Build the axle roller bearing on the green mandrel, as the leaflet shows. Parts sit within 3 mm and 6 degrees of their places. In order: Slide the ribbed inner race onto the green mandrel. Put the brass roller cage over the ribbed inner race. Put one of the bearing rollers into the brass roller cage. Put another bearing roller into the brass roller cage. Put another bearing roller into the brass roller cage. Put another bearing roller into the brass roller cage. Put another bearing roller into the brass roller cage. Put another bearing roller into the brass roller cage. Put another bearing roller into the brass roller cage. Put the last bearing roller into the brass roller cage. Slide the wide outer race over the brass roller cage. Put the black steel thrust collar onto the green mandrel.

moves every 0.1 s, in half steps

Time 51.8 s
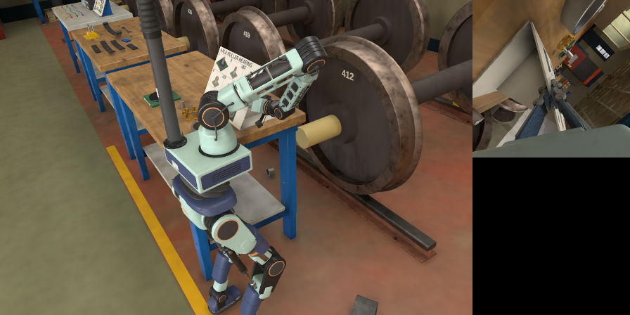C533 R496689659442523578424450459002e553602555

R500478500
R500478500
R497478499
R497478499505500502500
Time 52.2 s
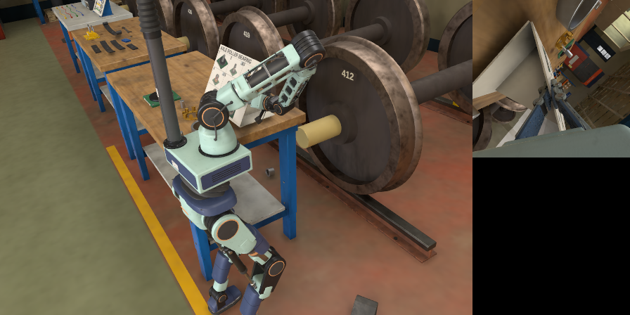C533 R496684659443524578423450459002e551597554

R500482500
R502486499505500502500
R500492500
hold
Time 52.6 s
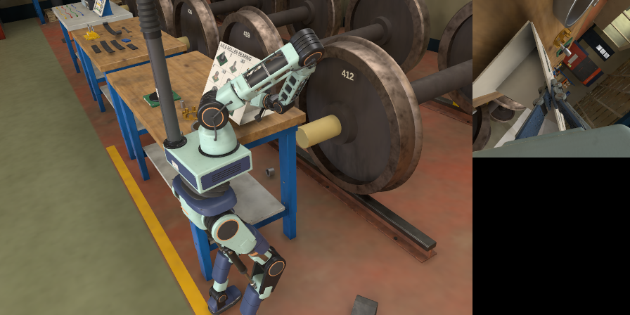C533 R496682659443523579424451459002e550595553

hold
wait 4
R505490497503502507500
R512478497502506514500
R522464494498512521500
